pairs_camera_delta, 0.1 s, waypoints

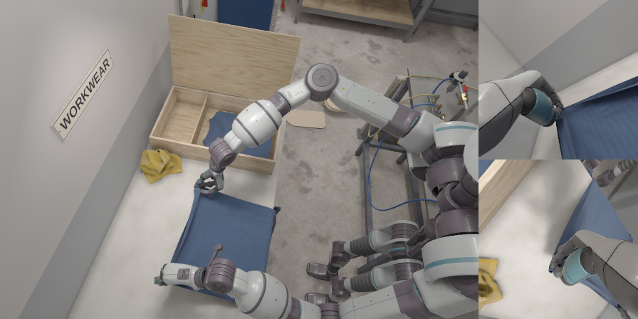R -176 116 1281, -82 37 44, 57 64 52, 0, tips 22 55 151, 37 65 154, 6 66 153. L -251 429 1069, -41 50 76, 91 24 33, 0, tips 21 -55 151, 29 -70 154, 5 -68 153. Base. Camera 2146, 6 -54 -84

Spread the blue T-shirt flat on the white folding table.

R: position x=-35 y=+1 z=+11 rotation rx=-2.2 ry=-0.6 rz=-1.1 thumb thumb_x=+3 thumb_y=+25 thumb_z=-13 index index_x=-8 index_y=-18 index_z=-9 middle middle_x=+1 middle_y=-9 middle_z=-5 | L: position x=-36 y=+1 z=+13 rotation rx=+0.1 ry=-0.7 rz=-0.5 grip=+1 thumb thumb_x=+4 thumb_y=-26 thumb_z=-12 index index_x=+0 index_y=+21 index_z=-10 middle middle_x=+1 middle_y=+7 middle_z=-4 | base forward=-1 left=+0 turn_left=+0.0
